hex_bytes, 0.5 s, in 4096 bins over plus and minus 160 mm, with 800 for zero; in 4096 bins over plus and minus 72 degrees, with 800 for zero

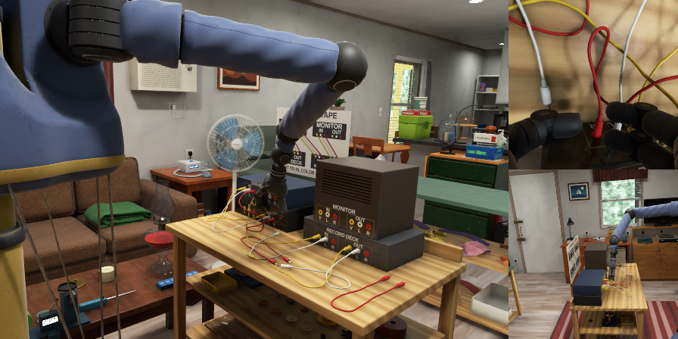R 71 444 1500, -13 94 32, -65 -32 69, 22, tips 0 -22 159, 15 22 160, -15 22 160. Base. Camera 1319, 1 18 98, 100 -3 0

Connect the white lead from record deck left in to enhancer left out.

89B5B088C9B98B475ADAB8008008008008008008008008007FF7FF7FF
